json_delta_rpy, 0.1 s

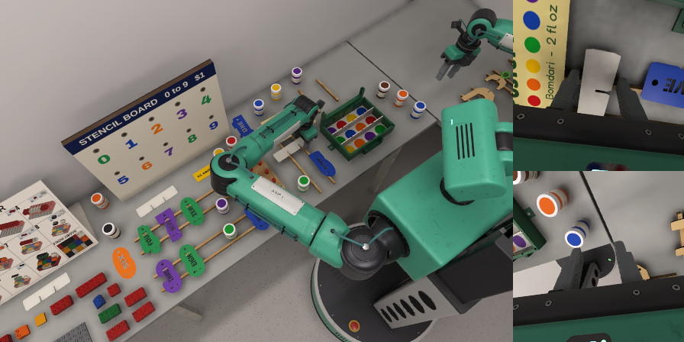R 404 -473 166, -1 21 -98, -24 -95 -20, 42. L 550 50 24, 1 0 -100, -100 -3 -1, 48. Base. Camera 4 526 1221, 40 -20 -89, -55 -83 -7

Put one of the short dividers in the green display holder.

{"right": {"position": {"x": 0.6, "y": 19.8, "z": 4.9}, "rotation": {"roll": 2.9, "pitch": -0.2, "yaw": 3.2}, "grip": 0.27}, "left": {"position": {"x": 0.4, "y": -0.2, "z": 1.0}, "grip": 0.29}}
